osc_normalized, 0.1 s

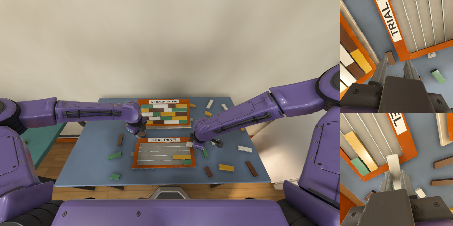R 374 -140 67, 10 -1 -99, 97 -24 10, 22. L 441 167 81, 4 -1 -100, -85 53 -4, 40. Base. Head 0 52. Camera 125 0 666, 62 0 -78, 0 -100 0

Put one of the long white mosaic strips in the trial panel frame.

[-0.084, 0.117, -0.009, -0.006, -0.012, 0.061, 0.72, 0.082, 0.116, -0.017, 0.003, 0.012, -0.065, 0.15, 0.000, 0.000, 0.000, 0.000, 0.000]
